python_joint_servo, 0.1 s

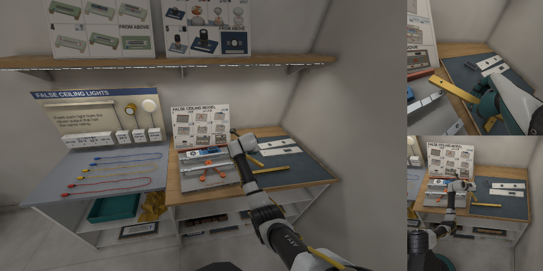R joints 32 18 79 -11 -81 63, 579 -446 900, 20 7 -98, 41 -91 2, 14, tips 14 33 125, 22 61 125, 3 61 123, -10 40 66, -21 39 60. Torso joints 353. Base. Camera 93 -32 1469, 77 -25 -59, -30 -95 1
arm.servo_j([0.556, 0.323, 1.379, -0.198, -1.411, 1.103])
arm.gripper.move(0.014)
arm.move_thumb(0.014, 0.033, 0.125)
arm.move_index(0.022, 0.061, 0.125)
arm.move_middle(0.003, 0.061, 0.123)
arm.move_ring(-0.010, 0.040, 0.066)
arm.move_little(-0.021, 0.039, 0.060)
torso.move(0.353)
base.move(0.000, 0.000, 0.000)

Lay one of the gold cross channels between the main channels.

arm.servo_j([0.634, 0.203, 1.279, -0.401, -1.479, 1.267])
arm.gripper.move(0.000)
arm.move_thumb(0.015, 0.044, 0.122)
arm.move_index(0.022, 0.057, 0.123)
arm.move_middle(0.003, 0.056, 0.121)
arm.move_ring(-0.010, 0.040, 0.067)
arm.move_little(-0.021, 0.039, 0.059)
